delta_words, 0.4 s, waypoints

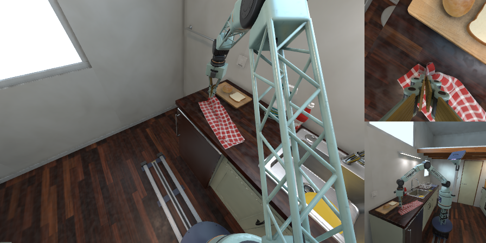R 230 636 849, 1 100 0, 85 -1 -53, 2. Base. Head 19 48. Camera 907, 0 75 66, 100 0 0

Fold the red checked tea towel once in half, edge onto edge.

R left 27 down 32 near 6 tipaway 0 close 1 B500500500
